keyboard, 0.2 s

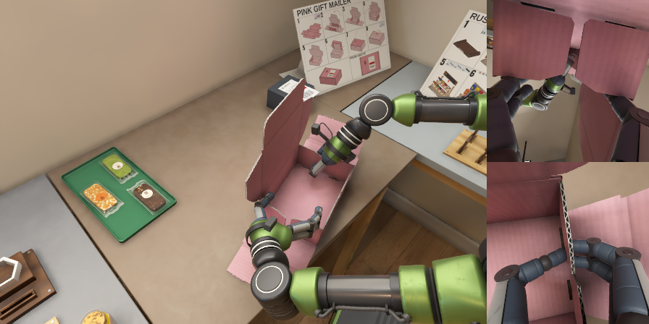R 207 672 639, -29 90 34, 56 -13 82, 0, tips 0 -9 130, 12 8 131, -12 8 131. L 117 609 450, 52 23 82, -86 9 51, 99, tips 0 58 146, 12 -58 147, -12 -58 147. Base. Camera 692, 1 72 70, 100 -1 0

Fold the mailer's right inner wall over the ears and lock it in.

R> z7 thumb 0 -3 0 index 0 3 -1 middle 0 4 0 L> z4 thumb 0 1 0
